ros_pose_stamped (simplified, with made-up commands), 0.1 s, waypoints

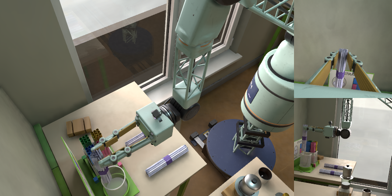R 722 595 1130, 70 71 0, 71 -70 0, 38. Base. Camera 517 858 1802, 13 -60 -79, -98 -20 -1
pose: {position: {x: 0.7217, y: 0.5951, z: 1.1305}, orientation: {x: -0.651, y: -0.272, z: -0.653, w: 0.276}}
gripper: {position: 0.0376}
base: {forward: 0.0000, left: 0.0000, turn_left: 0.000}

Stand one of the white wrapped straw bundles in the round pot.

pose: {position: {x: 0.7227, y: 0.5952, z: 1.1138}, orientation: {x: -0.654, y: -0.278, z: -0.649, w: 0.272}}
gripper: {position: 0.0319}
